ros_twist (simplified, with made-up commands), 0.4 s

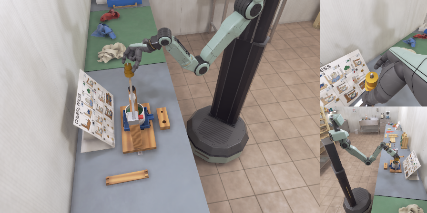R 610 -420 1187, 61 -17 -77, -27 -96 -1, 53, tips 19 7 149, 19 106 150, 8 52 89, -13 49 79. Base. Camera 1307 310 1969, -53 -39 -75, -58 82 -3

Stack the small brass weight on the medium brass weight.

twist: {linear: {x: -0.002, y: 0.000, z: 0.001}, angular: {x: 0.00, y: 0.00, z: 0.00}}
gripper: {position: 0.061}
thumb: {thumb_x: 0.000, thumb_y: -0.004, thumb_z: 0.000}
index: {index_x: 0.000, index_y: 0.004, index_z: 0.000}
middle: {middle_x: 0.000, middle_y: 0.000, middle_z: 0.000}
ring: {ring_x: 0.000, ring_y: 0.000, ring_z: 0.000}
cmd_vel: {linear: {x: 0.000, y: 0.000}, angular: {z: 0.000}}
